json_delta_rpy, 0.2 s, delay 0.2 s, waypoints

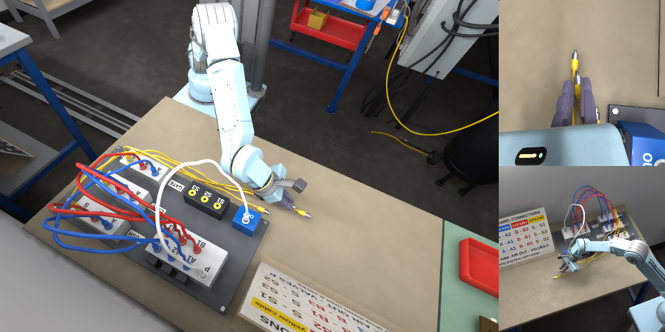R 494 518 53, -11 72 -69, 98 21 7, 12. Camera 832 500 665, -54 -17 -82, -43 90 9

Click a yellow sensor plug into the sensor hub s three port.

{"arm": {"position": {"x": 4.1, "y": -38.7, "z": 21.7}, "rotation": {"roll": -12.6, "pitch": -8.6, "yaw": 8.9}, "grip": 0.09}}
